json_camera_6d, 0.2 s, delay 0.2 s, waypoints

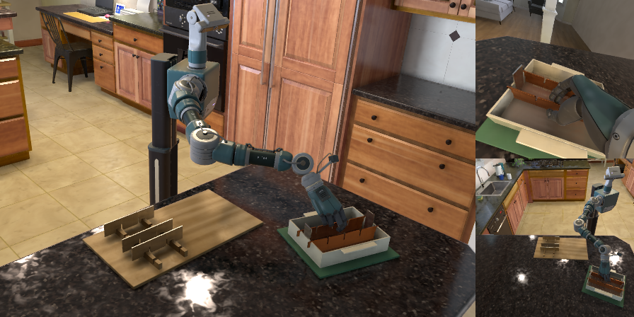R 318 208 1551, 31 81 49, 37 37 -85, 20, tips 15 29 125, 23 65 126, 6 64 125, -10 39 64, -22 39 59. Base. Camera 1804, 6 -90 -43
{"arm": {"position": [0.318, 0.208, 1.551], "rotation": [0.874, -0.450, 0.184, 0.371, 0.373, -0.850], "gripper": 0.020, "thumb": [0.015, 0.029, 0.125], "index": [0.023, 0.065, 0.126], "middle": [0.006, 0.064, 0.125], "ring": [-0.010, 0.039, 0.064], "little": [-0.022, 0.039, 0.059]}, "base": [0.000, 0.000, 0.000]}

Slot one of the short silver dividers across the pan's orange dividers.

{"arm": {"position": [0.313, 0.160, 1.525], "rotation": [0.873, -0.453, 0.180, 0.371, 0.378, -0.848], "gripper": 0.020, "thumb": [0.015, 0.029, 0.125], "index": [0.023, 0.065, 0.126], "middle": [0.006, 0.064, 0.125], "ring": [-0.010, 0.040, 0.066], "little": [-0.022, 0.039, 0.060]}, "base": [0.000, 0.000, 0.000]}
